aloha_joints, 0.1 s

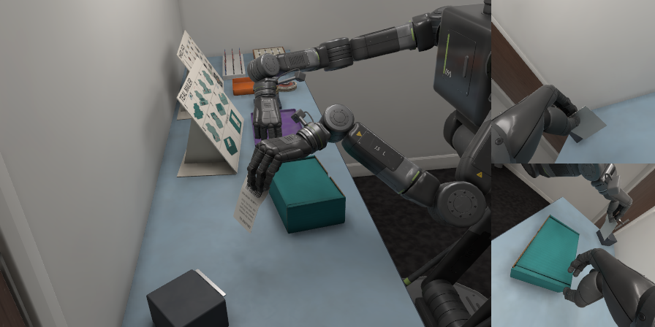R joints 76 15 -68 58 97 -74 -52, 557 -5 1032, 0 0 -100, 2 100 0, 30, tips 15 24 124, 24 69 125, 7 69 125, -10 40 66, -21 39 60. L joints 38 25 -25 101 -17 -74 50, 626 294 1101, 56 25 -79, -71 -35 -61, 0, tips 15 -40 124, 20 -51 125, 5 -51 126, -12 -46 121, -27 -49 109. Torso joints 388. Base. Camera 636 1141 1617, 1 -88 -48, -100 4 -8
[0.655, 0.440, -0.442, 1.768, -0.295, -1.284, 0.870, 0.00, 0.015, -0.040, 0.124, 0.020, -0.051, 0.125, 0.005, -0.051, 0.126, -0.012, -0.046, 0.121, -0.027, -0.049, 0.109, 1.320, 0.253, -1.187, 1.015, 1.689, -1.285, -0.906, 0.31, 0.015, 0.024, 0.124, 0.024, 0.069, 0.125, 0.007, 0.069, 0.125, -0.010, 0.040, 0.066, -0.021, 0.039, 0.060, 0.388, 0.000, 0.000, 0.000]

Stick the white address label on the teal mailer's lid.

[0.586, 0.420, -0.512, 1.927, -0.375, -1.343, 0.894, 0.00, 0.015, -0.052, 0.120, 0.020, -0.042, 0.122, 0.004, -0.046, 0.123, -0.012, -0.045, 0.121, -0.027, -0.049, 0.109, 1.319, 0.253, -1.188, 1.014, 1.689, -1.284, -0.907, 0.31, 0.015, 0.025, 0.125, 0.023, 0.069, 0.126, 0.007, 0.069, 0.125, -0.010, 0.040, 0.066, -0.021, 0.039, 0.060, 0.389, 0.000, 0.000, 0.000]
